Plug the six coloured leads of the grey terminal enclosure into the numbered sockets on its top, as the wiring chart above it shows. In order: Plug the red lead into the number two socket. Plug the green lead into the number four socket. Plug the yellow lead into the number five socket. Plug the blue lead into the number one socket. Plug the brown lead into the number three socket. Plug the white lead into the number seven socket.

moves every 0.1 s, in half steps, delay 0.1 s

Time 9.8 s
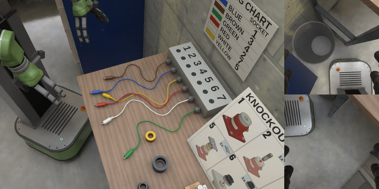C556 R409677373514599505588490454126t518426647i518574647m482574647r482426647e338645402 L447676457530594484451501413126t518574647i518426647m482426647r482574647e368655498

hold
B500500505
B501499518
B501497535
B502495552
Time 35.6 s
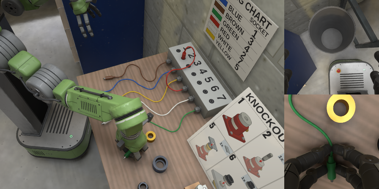C556 R491687323503600502574500432000t518493647i518508648m482512646r482486646e425645360 L439691484534594496485501401126t518574647i518426647m482426647r482574647e351670496

R527456512515500486500
R522466508513500487500i500480490
R508486504
hold
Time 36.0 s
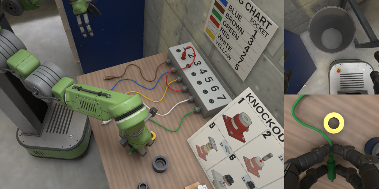C556 R496682325509599510574499432000t518493647i518508648m482512646r482486646e427641358 L439691484534594496485501401126t518574647i518426647m482426647r482574647e351670496

hold
R502488509506504495500
R506476518513506487500t500520489i500471483m500475488r500525488
R515460536520510480500t500526484i500463475m500467480r500533481
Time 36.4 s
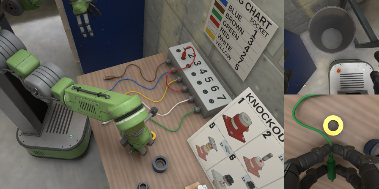C556 R496680326512599512572500431000t518493647i518508648m482512646r482487646e426641358 L439691484534594496485501401126t518574647i518426647m482426647r482574647e351670496

R523448556524512476500t500526484i500463474m500466479r500534480
R528444569526512472500
R530450575526512472500e485522517
R533458578525512473500
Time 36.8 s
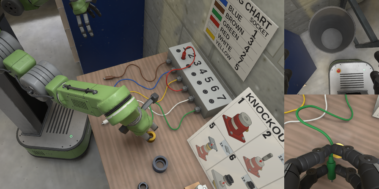C556 R503669340533590528565499424000t518495646i518506647m482511646r482487646e422643360 L439691484534594496485501401126t518574647i518426647m482426647r482574647e351670496

R534462580525512473500
R534466580524512472500
R537470580522512470500
R538474579522512470500
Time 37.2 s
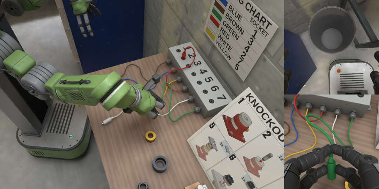C556 R510662354550578537559500419000t518495646i518506647m482511646r482487646e420648364 L439691484534594496485501401126t518574647i518426647m482426647r482574647e351670496

R541478579523512467500
R546484579521512468500
R550488578520512467500
R555492574520514467500
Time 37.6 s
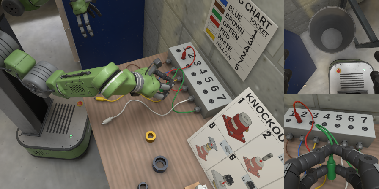C556 R522657373571556542551500414000t518495646i518506647m482511646r482487646e415658374 L439691484534594496485501401126t518574647i518426647m482426647r482574647e351670496

R556498573518514468500
R561502569517512467500i500464475
R565510564516512465500
R564518554516514465500
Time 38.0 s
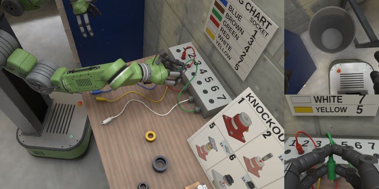C556 R533657386584536542544501410000t518495646i518506647m482511646r482487646e413663380 L439691484534594496485501401126t518574647i518426647m482426647r482574647e351670496

R563526545516514465500
R550530532515512463500
R537530522513512465500
R521526511511512471500
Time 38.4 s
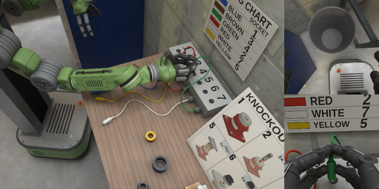C556 R547662394593506536536501407000t518495646i518505647m482511646r482487646e413669386 L439692484534594496485501401126t518574647i518426647m482426647r482574647e351670496

R511518504507510479500
R504508499503506488500
hold
hold
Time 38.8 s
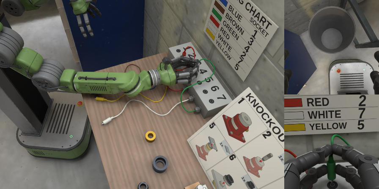C556 R549665395595496531531501405000t518495646i518505647m482511646r482487646e413670387 L439691484534594495485501401126t518574647i518426647m482426647r482574647e351670496

hold
hold
hold
R497498500
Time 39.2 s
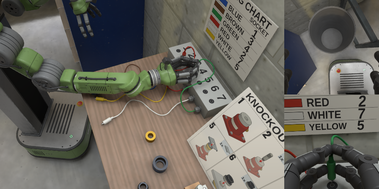C556 R549665395595496531531501405000t518495646i518505647m482511646r482487646e413670387 L439691484534594495485501401126t518574647i518426647m482426647r482574647e351670496

R496498498
hold
hold
hold
R498502501
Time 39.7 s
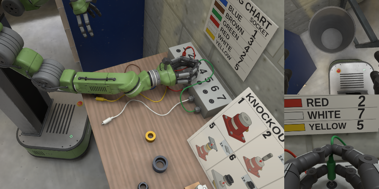C556 R548665394595496531531501405000t518495646i518505647m482511646r482487646e413670387 L439691484534594495485501401126t518574647i518426647m482426647r482574647e351670496

R498504501
R497508500
R497510500
R497512500
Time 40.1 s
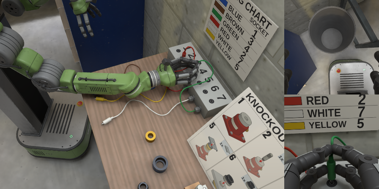C556 R548666394595496531531501405000t518495646i518505647m482511646r482487646e412671387 L439692484534594495485501401126t518574647i518426647m482426647r482574647e351670496

R498514501
R496524501
R496534501
R497538500
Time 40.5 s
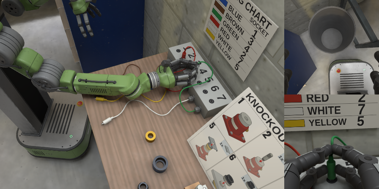C556 R548668394595495531531501405000t518495646i518505647m482511646r482487646e413671387 L439691484534594495485501401126t518574647i518426647m482426647r482574647e351670496

R497544500
R497536500
hold
R497536500
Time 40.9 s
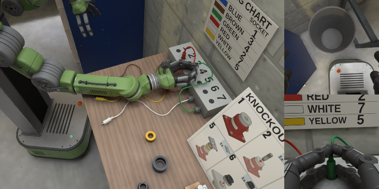C556 R548669394595494531531500405000t518495646i518505647m482511646r482487646e413671387 L439691484534594495485501401126t518574647i518426647m482426647r482574647e351670496

hold
R497534500
R497520500
R497508500
R497498500
R497492500
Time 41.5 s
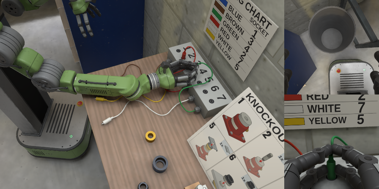C556 R548669394595495531531501405000t518495646i518505647m482511646r482487646e413671387 L439691484534594495485501401126t518574647i518426647m482426647r482574647e351670496

hold
R496492501
R496492501500500500500
hold
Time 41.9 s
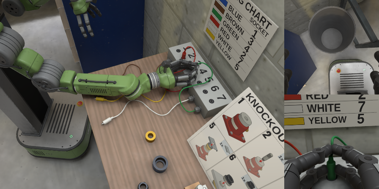C556 R548669394595497531531501405000t518495646i518505647m482511646r482487646e412671387 L439692484534594495485501401126t518574647i518426647m482426647r482574647e351670496

hold
R497494500t501525485i500465476m500467480
R497496500t501516490i500475484m500476487r500525487
R496498501t501499497i500496495m500494496r500508496
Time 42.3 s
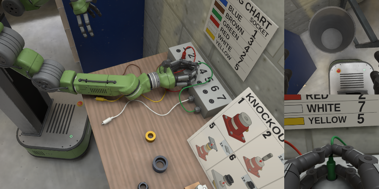C556 R548669394595497531531501405000t518495646i518505647m482511646r482487646e412671387 L439691484534594496485501401126t518574647i518426647m482426647r482574647e351670496

Rt501487500i500513500m500507501r500495501
R494500499t501485501i500516501m500509501r500493501
R493500498i500517502m500509502r500493501
R488502497t500496501i500508501m500505501
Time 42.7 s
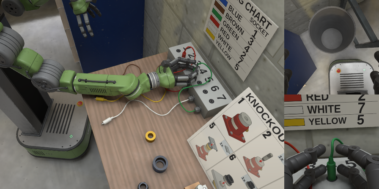C556 R548668394595496531531501405023t519480647i518519647m482519647r482481647e412671387 L439691484534594495485501401126t518574647i518426647m482426647r482574647e351670496

R481500495i500501500m500501500r500499500
R465496491497502510500
R449490486495504519500
R433484481491508527500
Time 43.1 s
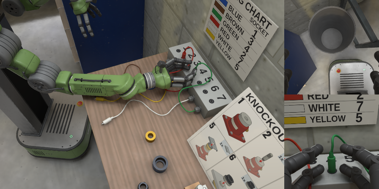C556 R541668392595503530530501405025t519480647i518521647m482520647r482480647e406673387 L439692484534594495485501401126t518574647i518426647m482426647r482574647e351670496

R423482479490512533500
R422480477489512539500
R424484478491512540500
R426486479492512539500
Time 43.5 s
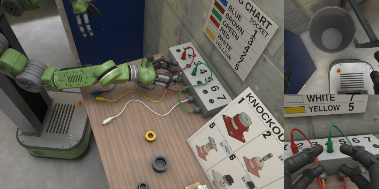C556 R525665387593530521522501402024t519480647i518520647m482520647r482480647e396673389 L439691484534594495485501401126t518574647i518426647m482426647r482574647e351670496

R424490480492512539500
R423492482493512541500
R421496483493512541500
R421500486496512541500
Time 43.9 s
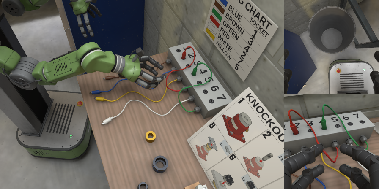C556 R509664383583555511512501401024t519480647i518520647m482520647r482480647e392669389 L439692484534594495485501401126t518574647i518426647m482426647r482574647e351670496

R422502487496510541500
R425506487496510541500
R425512487497510542500
R425516487499510541500
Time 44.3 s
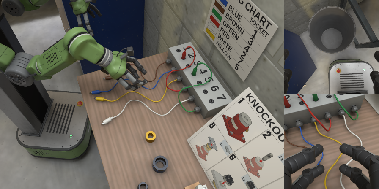C556 R493666379565576502503501400024t519480647i518520647m482520647r482480647e391664390 L439692484534594495485501401126t518574647i518426647m482426647r482574647e351670496

R427520488499510541500
R427524488500510543500
R429528489502510542500
R431534490502510542500e497476500
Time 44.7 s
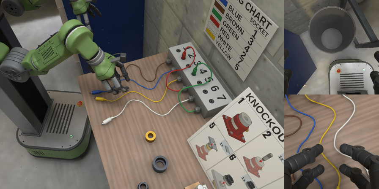C556 R477671376541591498495500400024t519480647i518520647m482520647r482480647e389658390 L439691484534594495485501401126t518574647i518426647m482426647r482574647e351670496

R437538491505510542500e497470500 Le500500500
R448538492505510542500
R461534495505510539500
R476526498504508532500
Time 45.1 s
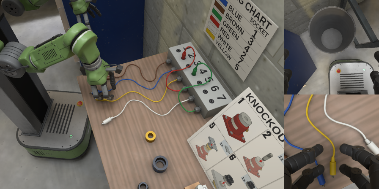C556 R465679374514599498487500401024t519480647i518520647m482520647r482480647e389651390 L439691484534594495485501401126t518574647i518426647m482426647r482574647e351670496

R489516499504506525500
R494508499503504513500
hold
hold
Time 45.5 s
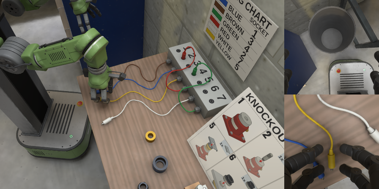C556 R464682374503600500483500401024t519480647i518520647m482520647r482480647e391646389 L439692484534594496485501401126t518574647i518426647m482426647r482574647e351670496

hold
R497518502499496498500
R497538502
R497540502500496500500
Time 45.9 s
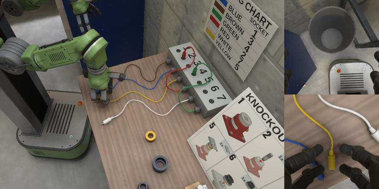C556 R463685374503600499485500401024t519480647i518520647m482520647r482480647e391649389 L439691484534594495485501401126t518574647i518426647m482426647r482574647e351670496

R498526501
R498516501
R498510501
hold
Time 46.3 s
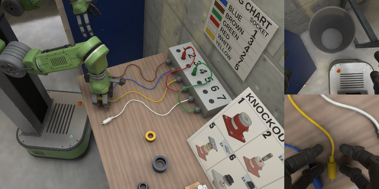C556 R463690374503600500486500401024t519480647i518520647m482520647r482480647e390652389 L439691484534594495485501401126t518574647i518426647m482426647r482574647e351670496

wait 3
Rt500506500i500495500m500495500r500505500
hold
Rt500506499i500495500m500495500r500505500
Rt500506500i500495500m500495500r500505500
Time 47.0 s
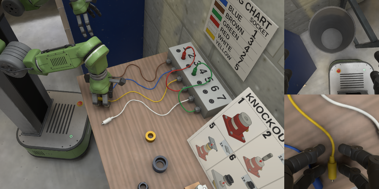C556 R463690374503600500486500401015t519485647i518517647m482517647r482484647e390652389 L439691484534594495485501401126t518574647i518426647m482426647r482574647e351670496

Rt500506500i500495500m500495500r500505500
Rt500505500i500495500m500495500r500505500
Rt500506500i500494500m500500499r500500499
Rt500506500i500494500
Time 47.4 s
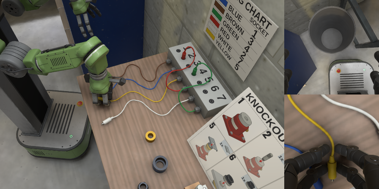C556 R463689374503600500486500401003t519492647i518511647m482514647r482486647e390652389 L439691484534594495485501401126t518574647i518426647m482426647r482574647e351670496

Rt500506500i500494500
Rt500506499i500493499
Rt500505497i500493497m500496499r500504499
R499500498t500510494i500486493m500489496r500511496
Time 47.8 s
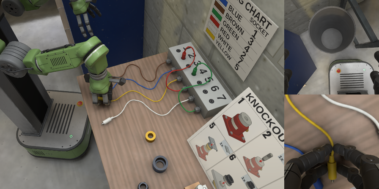C556 R463689374503600500486500401000t519495648i518510649m482515646r482486646e390652389 L439691484534594495485501401126t518574647i518426647m482426647r482574647e351670496

R499492498t500515493i500479490m500483494r500517494
R497482500t500515492m500483493r500517493
R506468505499500493500t500515493i500479490
R523456510497500482500
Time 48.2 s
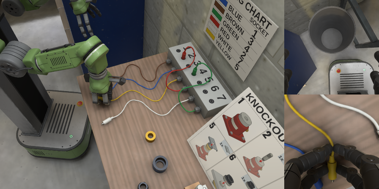C556 R463687374503600500486500401000t519495648i518510648m482513646r482488646e390650389 L439692484534594496485501401126t518574647i518426647m482426647r482574647e351670496

R527460512497500480500
R516478508
hold
hold
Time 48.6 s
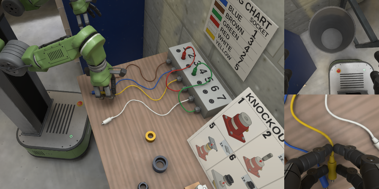C556 R468681376513599498486500401000t519495648i518510648m482513646r482488646e391651390 L439691484534594495485501401126t518574647i518426647m482426647r482574647e351670496

hold
hold
R504490502498498491500t500517491i500475487m500480491r500519491
R514478502497496480500t500525485i500465478m500470483r500530483
R534460504495492471500t500528483i500461474m500466480r500534480
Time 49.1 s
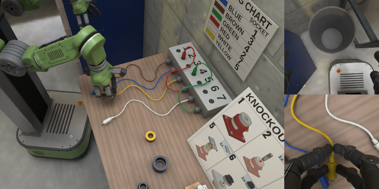C556 R469680376517598498487500401000t519495648i518510648m482513646r482488646e390652390 L439692484534594496485501401126t518574647i518426647m482426647r482574647e351670496

R552448502496490465500t500526483r500534479
R565444503497490464500m500466480
R571450501497490464500
R575456503499490463500
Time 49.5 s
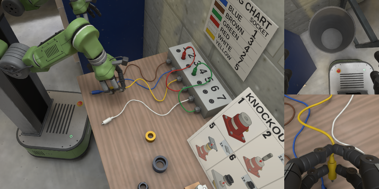C556 R481670376540592497493500400000t518497647i518508647m482512646r482488646e393655389 L439691484534594495485501401126t518574647i518426647m482426647r482574647e351670496

R578460503498490461500
R578464503498490461500
R579468504501490462500
R582476505501490462500
